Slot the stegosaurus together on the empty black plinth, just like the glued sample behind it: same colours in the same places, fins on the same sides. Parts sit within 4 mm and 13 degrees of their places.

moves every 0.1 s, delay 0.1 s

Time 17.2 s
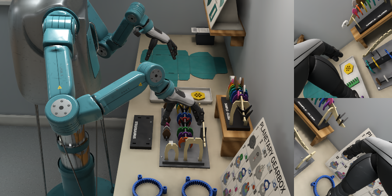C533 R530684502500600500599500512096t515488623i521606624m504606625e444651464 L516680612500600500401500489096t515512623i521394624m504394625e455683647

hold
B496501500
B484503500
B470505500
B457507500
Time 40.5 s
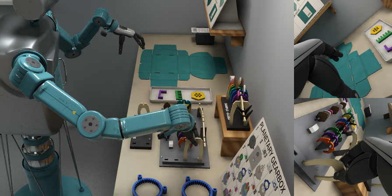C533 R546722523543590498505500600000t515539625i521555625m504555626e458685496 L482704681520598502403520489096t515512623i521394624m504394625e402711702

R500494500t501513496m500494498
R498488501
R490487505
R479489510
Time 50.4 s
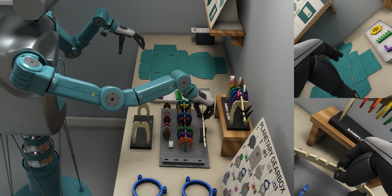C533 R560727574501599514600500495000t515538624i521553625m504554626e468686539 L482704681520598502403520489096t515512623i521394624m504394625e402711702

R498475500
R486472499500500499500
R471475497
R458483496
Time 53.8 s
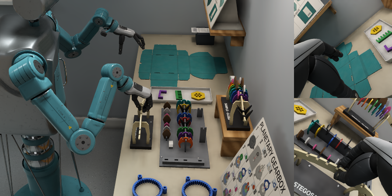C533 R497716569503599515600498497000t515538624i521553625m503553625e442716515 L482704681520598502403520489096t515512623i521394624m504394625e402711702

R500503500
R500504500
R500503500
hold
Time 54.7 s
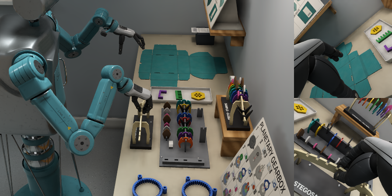C533 R497718569503599515600498497000t515538624i521553625m504554626e441716514 L482704681520598502403520489096t515512623i521394624m504394625e402711702

R500503500
R500504500
R499504500
hold
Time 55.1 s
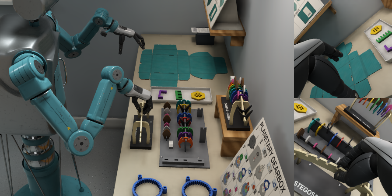C533 R497719569503599515600498497000t515538624i521553625m504554626e440717514 L482704681520598502403520489096t515512623i521394624m504394625e402711702

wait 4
R500501500
hold
hold
Rt500506498i500496499m500498499
Rt500499500i500499500m500499500
Ri500501500m500501500
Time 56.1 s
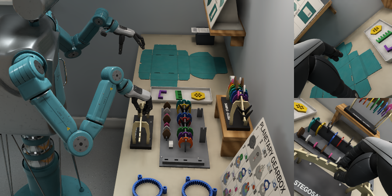C533 R497719569503599515600498497001t515537624i521554626m504554626e440717514 L482704681520598502403520489096t515512623i521394624m504394625e402711702

Rt500499500i500502500m500502500
Rt500498500i500503500m500503500
Rt500497500i500503500m500503500
Rt500495500i500505500m500506500
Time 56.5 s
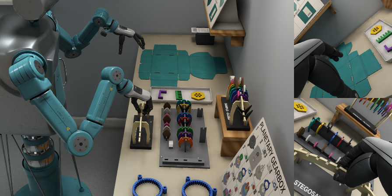C533 R497719569503599515600498497006t515535624i521557626m504557626e440717514 L482704681520598502403520489096t515512623i521394624m504394625e402711702

Rt500498500
Rm500503499
hold
R500494500
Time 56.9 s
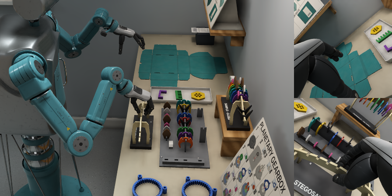C533 R497719569503599515600498497013t515533624i521561626m504561625e440717514 L482704681520598502403520489096t515512623i521394624m504394625e402711702

R500485500e511493501
R500477500
R500475500
R500480501
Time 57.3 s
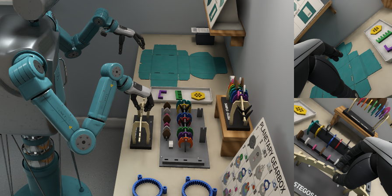C533 R497711569503599515600498497013t515533624i521561626m504561625e445714515 L482704681520598502403520489096t515512623i521394624m504394625e402711702

hold
R500498500
hold
hold
hold
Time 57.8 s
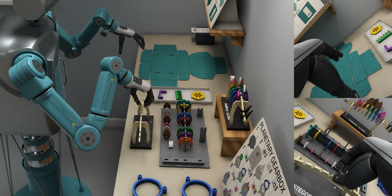C533 R497709569503599515600498497013t515533624i521561626m504561625e447713516 L482704681520598502403520489096t515512623i521394624m504394625e402711702

Rt500495501i499507501m500497498
Rt500482503i498521503m501486486
Rt500468501i496535500m501482468
Rt501464498i495536496m501488459
Rt501471496i496524495m501497467
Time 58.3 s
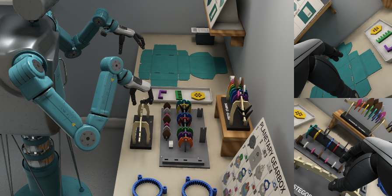C533 R497709569503599515600498497049t515504626i518594627m505543593e447713516 L482704681520598502403520489096t515512623i521394624m504394625e402711702

Rm501501482
Rm501500493
hold
Rm500500499
hold
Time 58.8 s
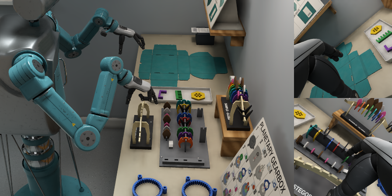C533 R497709569503599515600498497072t516487623i515605624m506544574e447713516 L482704681520598502403520489096t515512623i521394624m504394625e402711702

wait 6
R505495501499500499500t499507502i499494502
R512492502t499513502i499487502
R527501505497500499500t500516501i500484501
R541513508496501499500t500512500
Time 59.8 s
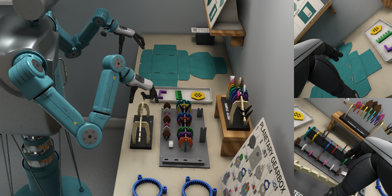C533 R505709571504599512600497497050t515502625i515590626m506544574e450710518 L482704681520598502403520489096t515512623i521394624m504394625e402711702

R548520509496501498500t500500499i500501500
R550521509496501497500t500507500i500494500m500500498
R551520509495501497500t500504500i500496500m500500499
R550521509495501497500t500509500i501492500m500500499
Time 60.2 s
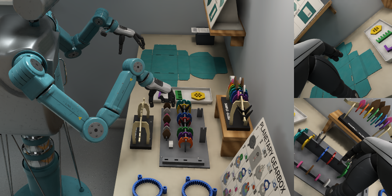C533 R523716573506600506600494496043t515507624i515586626m506544573e455706523 L482704681520598502403520489096t515512623i521394624m504394625e402711702

R549522509495501497500t500499500i500501500m500500501
R545523508496501497500t500498500
R530523505497500498500
R514522503499500499500
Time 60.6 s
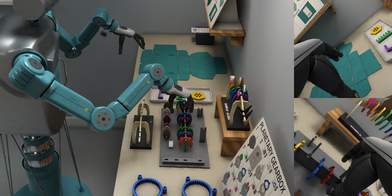C533 R541725576508600499600492495043t515507624i515586626m506544574e460701531 L482704681520598502403520489096t515512623i521394624m504394625e402711702

R505513501i500501500
R501505500
hold
hold
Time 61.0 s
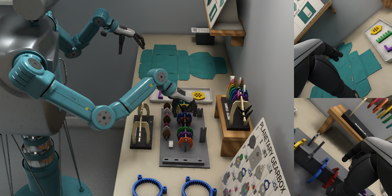C533 R542729576508600500600492495044t515506624i515587626m506544574e459702532 L482704681520598502403520489096t515512623i521394624m504394625e402711702

hold
R500508499
R500516499
R500520499500500499500
R500518500
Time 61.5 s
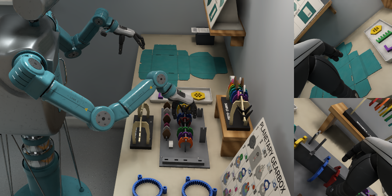C533 R542733576508600500600492495044t515506624i515587626m506544574e458704531 L482704681520598502403520489096t515512623i521394624m504394625e402711702

R500512500
hold
hold
Rt500502500i500499500
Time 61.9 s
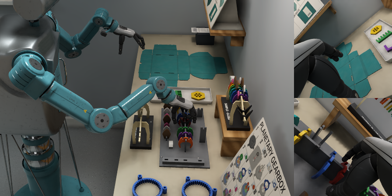C533 R542737576509600500599491495043t515507624i515587626m506544574e457705531 L482704681520598502403520489096t515512623i521394624m504394625e402711702

Rt500508500i500493500
Rt500511500i500489500
Rt500511500i500489500
Rt500502500i500498500
Rt500506499i501495499m500500498
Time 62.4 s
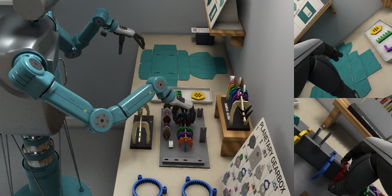C533 R542737576509600500599491495031t515515625i515579626m506544574e457705531 L482704681520598502403520489096t515512623i521394624m504394625e402711702

Rt500511498i501490498m500500497
Rt501512498i501489498m500500497
R500499500t501514498i501486498m500500497
R500494500m500500497e503496497
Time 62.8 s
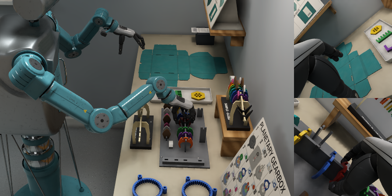C533 R542737576509600500599491495030t515516624i515578625m506544571e457705531 L482704681520598502403520489096t515512623i521394624m504394625e402711702

R500487500m500500497
R500477500m500500497
R497469501
R483466505t501514498m500500497
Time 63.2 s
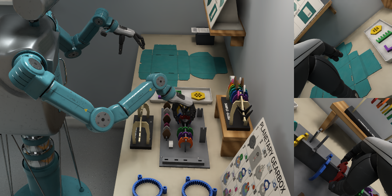C533 R541728576509600500599491495030t515516624i515577625m506544567e459702530 L482704681520598502403520489096t515512623i521394624m504394625e402711702

R467467509e501499492
R455471512m500500497e500499489
R451475513e499501494
R450477513
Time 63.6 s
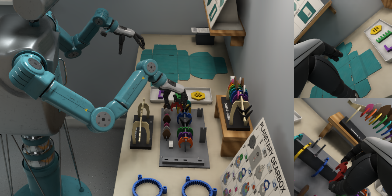C533 R527717580510599500599490495030t515516624i515577625m506544564e459702527 L482704681520598502403520489096t515512623i521394624m504394625e402711702

R451478513m500501499
R454481512e502497505
R458485512e508488500
R464496510e517474485
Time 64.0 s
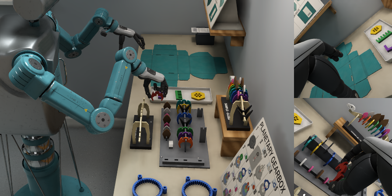C533 R506707586510599500599490495030t515516624i515577625m506545563e459702528 L482704681520598502403520489096t515512623i521394624m504394625e402711702

R473520507e510484481
R483537503e496504486
R491536502500500502500e490514493
R497524501e492510495
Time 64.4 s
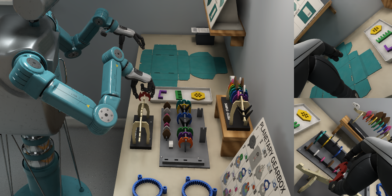C533 R498718588509600499599491495030t515516624i515577625m506545563e460700522 L482704681520598502403520489096t515512623i521394624m504394625e402711702

R499512500
R500504500
hold
hold
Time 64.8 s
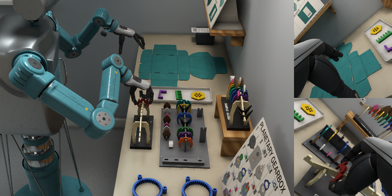C533 R497721588509600499600491495030t515516624i515577625m506545563e458701522 L482704681520598502403520489096t515512623i521394624m504394625e402711702

R501501500
R501503500
R500505500500500501500
R500506500
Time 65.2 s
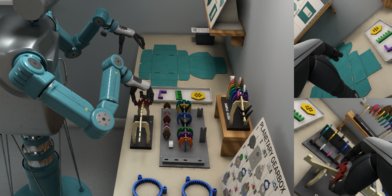C533 R497723588508600499600492495030t515516624i515577625m506545563e458702522 L482704681520598502403520489096t515512623i521394624m504394625e402711702

R500506500
R500506500
R500506500
R500506500
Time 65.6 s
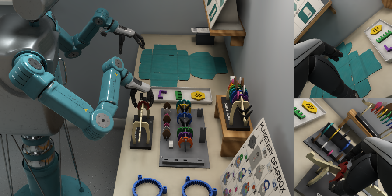C533 R497725588508600499600492495030t515516624i515577625m506545563e457703521 L482704681520598502403520489096t515512623i521394624m504394625e402711702

hold
hold
R500501500
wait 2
Rt501507499i501494499
Rt500499500i500499500
Ri500501500
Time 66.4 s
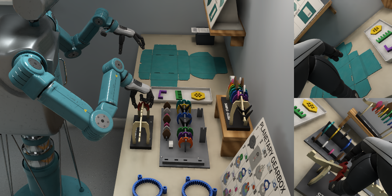C533 R497726588508600499600492495031t515515624i515578625m506545563e457703521 L482704681520598502403520489096t515512623i521394624m504394625e402711702

Rt500499500i500501500
Rt500498500i500502500
Rt500497500i500502500
Rt500494500i500506500m500499504
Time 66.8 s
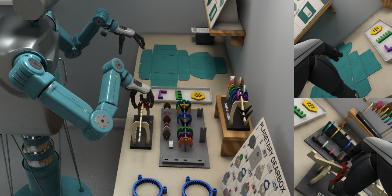C533 R497726588508600499600492495036t515512624i515581625m506545563e457703521 L482704681520598502403520489096t515512623i521394624m504394625e402711702

Rm500500506
Rm500500506
Rm500500506
Rm500499505
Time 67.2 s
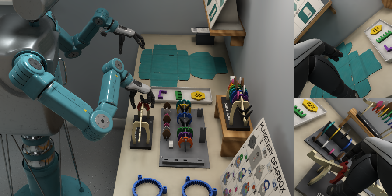C533 R497726588508600499600492495042t515508624i515586625m506544571e457703521 L482704681520598502403520489096t515512623i521394624m504394625e402711702

Rm500499504
R500495500
R500488500
R500476500
